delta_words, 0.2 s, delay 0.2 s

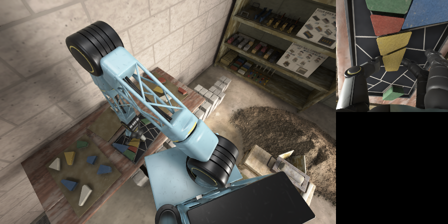R -230 986 377, -5 100 3, -91 -6 42, 42, tips 0 -34 176, 30 94 176, 0 32 178, -30 95 176. Base. Camera 1023, 0 85 52, 100 0 0

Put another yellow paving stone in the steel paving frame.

R right 0 open 11t500494500i500500500m500505500r500501500 B500500500
